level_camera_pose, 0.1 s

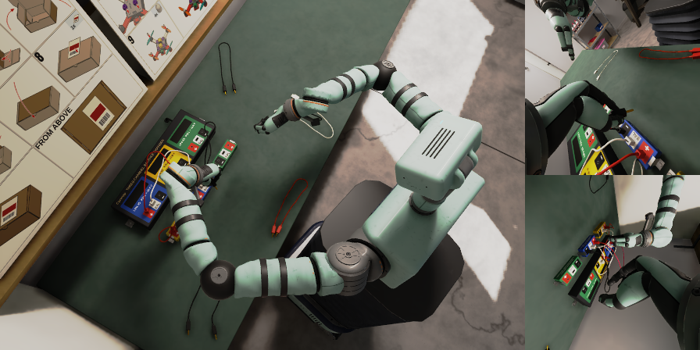R 82 1120 616, -47 77 44, -68 0 -73, 10, tips 12 23 105, 13 56 106, 6 36 62. L -59 1199 454, 4 100 0, -69 2 -72, 1, tips 13 -30 104, 15 -49 105, 5 -38 53. Base. Camera 1333, 7 93 37, 100 -8 0
R520780404453577544432500427010t500500500i500500500m500500500 L485800363504600500431502428001t500500500i500500500m500500500 B500500500

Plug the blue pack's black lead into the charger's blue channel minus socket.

R520780404453577544432500427011t499500501 L478798363493599509434502425000t503483494i501515493m500500501
